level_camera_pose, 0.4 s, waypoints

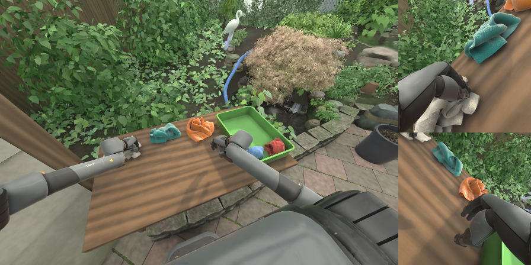R 105 611 424, 0 100 0, -50 0 87, 45, tips 17 16 124, 26 77 125, 6 78 125, -15 78 121. L -375 656 463, -1 100 4, 7 4 -100, 0, tips 16 -44 124, 24 -51 125, 6 -49 124, -13 -51 120. Base. Camera 681, 0 73 68, 100 0 0
R526653356500600500450500587045t500500500i500500500m500500500r500500500 L406664366499600504507504400000t500500500i500500500m500500500r500500500 B500500500

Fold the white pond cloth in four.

Rt500501500i500500499m500499500 L411665360500600503507503400000t505473487i499517492m500508496r500501500
